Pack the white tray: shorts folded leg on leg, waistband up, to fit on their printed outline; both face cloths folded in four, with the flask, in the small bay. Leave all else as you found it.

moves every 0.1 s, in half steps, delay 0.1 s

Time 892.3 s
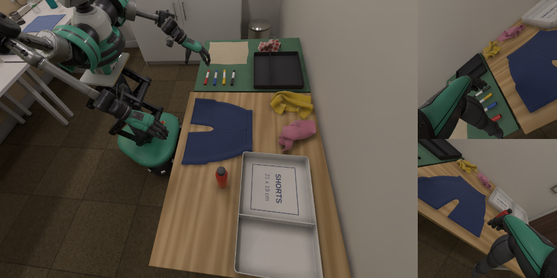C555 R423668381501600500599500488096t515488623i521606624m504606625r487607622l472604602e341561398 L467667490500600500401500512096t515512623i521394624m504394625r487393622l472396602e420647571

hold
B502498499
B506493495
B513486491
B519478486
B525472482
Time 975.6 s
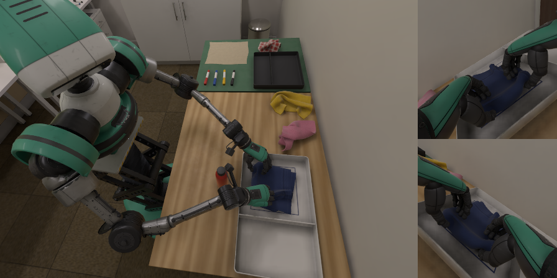C555 R528707325509596525599489509036t515521624i521573625m504572625r487573622l473575609e419666285 L531707351503596473406512533033t515477625i521429626m504429625r487429622l472427610e456663441

R500488500t500493500i500506500m500507500r500506500l500506500 L500488500t500506500i500494500m500494500r500494500l500494500
R500482500500500504500t500498500i500502500m500502500r500502500l500501500 L500482500500500504500t500501500i500499500m500499500r500499500l500499500
R500474500t500494500i500505500m500505500r500505500l500505500 L500474500t500507500i500494500m500494500r500494500l500494500
R500468500500500502500t500498500i500502500m500502500r500502500l500502500 L500468500500500502500t500501500i500499500m500499500r500499500l500499500
R500464500500500504500t500495500i500505500m500504500r500504500l500505500 L500466502500500504500t500506500i500494500m500494500r500494500l500494499
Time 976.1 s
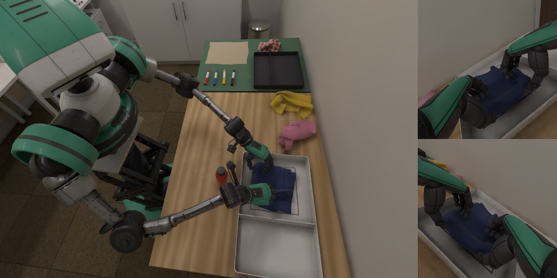C555 R528702325506597525599492509050t515514624i521579625m504579625r487580622l473582609e421665284 L531702351500596473406509532045t515483625i521423626m504423626r487423622l472420610e457661441

R500464500t500498500i500502500m500502500r500502500l500502500 L500464500t500501500i500499500m500499500r500499500l500499499
R502464500500500502500t500497500i500503500m500503500r500503500l500503500 L502464502502500502500t500506500i500495500m500495500r500495500l500495500
R502466496 L502466504t500502500i500499500m500499500r500499500l500499500e513482505
R503468494498500502500 L503468506502502502500t501504500i500496500m500497500r500496500l500497500
R503468492496500502500t500499500i500501500m500501500r500501500 L505468509504502502500i500498500r500498500
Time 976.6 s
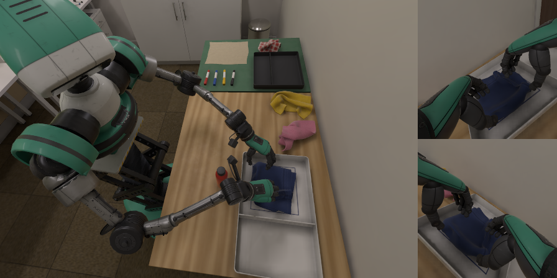C555 R528693325504597525599494509056t515511624i521582625m504583625r487583622l473586609e423662283 L532693351498597474406506533054t515488625i521419626m504419626r487418622l472416609e460658442

R505466489496500502500 L508468513504500502500i500498500m500498500r500498500l500498500
R506466485496500502500t500499500i500501500m500501500r500501500l500501500 L510466515504500502500t500502500i500498500m500498500r500498500l500498500
R508466483494500501500 L508466515506502499500i500499500
R508466483494500501500t501499500i500501500m500501500r501501500 L510464517508502499500i500499500
R508464481494500501500 L510466519508502499500
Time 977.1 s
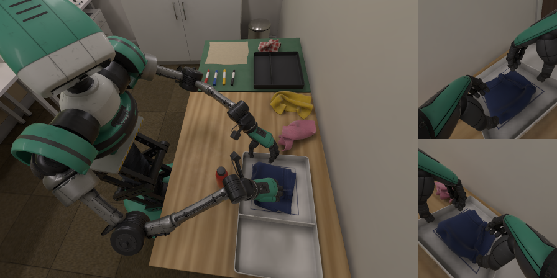C555 R530684321503598521600496509058t515510624i521584625m504584625r487584622l473587609e426658282 L534684355497598479406504534059t515490625i521416626m504416626r487415622l472413609e463653443

R508468481494500501500t500499500 L511468521506500499500
R505478489496500500500 L508478513504500500500
hold
R500498500
hold
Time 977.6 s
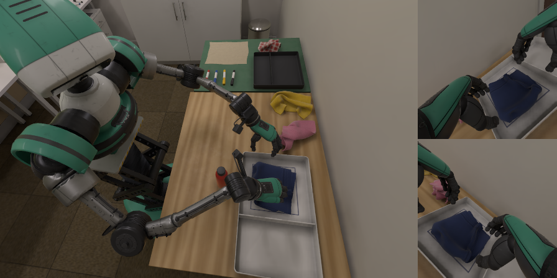C555 R531680318502598518600496509059t515510624i521584625m504584625r488584622l473587609e428655281 L536680358497598483406504534059t515490625i521416626m504416626r487415622l472413609e464651444

R500502500t500502500i500498500m500498500r500498500l500498500 L500498502
R501508506498500500500t500506500i500497500m500499500 L503496512502500498500
R503516512496502500500t500502500m500498500 L507492525502498496500
R504518514t500502500m500499500r500497500l500497500 L508490531502498496500
R503520512498502502500t500507499i500495500m500497500r500494500l500494500 L508492533503498496500
R501520512t500504500m500495500r500495500l500496500 L506492532
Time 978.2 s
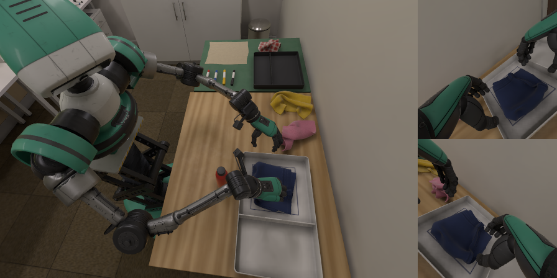C555 R532684321501599516600498508052t515514624i521580625m504582625r488580622l473582609e429656283 L538678364501599484406506533059t515490625i521416626m504416626r487415622l472413609e464651448

R501518512498502500500t500504500i500495500m500495500r499495500l499495500 L506492532504498498500
R501518510496502500500t500503500i500496500m500495500r499496500 L508494533503498496500
R501518510i500496500m500495500r500495500l500495500 L508494535503498496500
R501518510498500500500t500504500i500496500m500495500l500496500 L506496536502498496500
R501518510498500502500t500503500i500496500m500495500r500495500l500495500 L504496536502498496500
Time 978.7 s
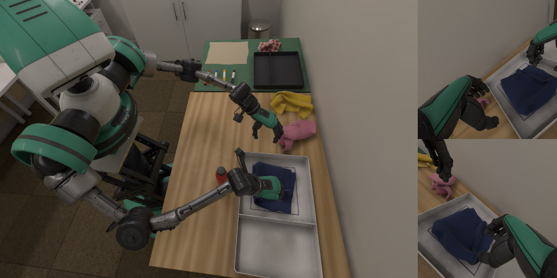C555 R532689323501599514600498507038t515520624i521573625m504573625r488573622l473575609e429657285 L540677373504599487406509532059t515490625i521416626m504416626r487415622l472413609e462650453

R501518508t500503500i500496500m500495500l500496500 L504496536503498496500
R501518506498502500500t500504500i500496500m500495500r500495500l500495500 L504498538503498496500e493490529
R501518506i500496500m500495500 L504500538
R501518506t500504500i500496500m500495500r500495500l500495500 L503500538502498496500
R500516504t500504500i500496500m500496500 L503498540502498496500
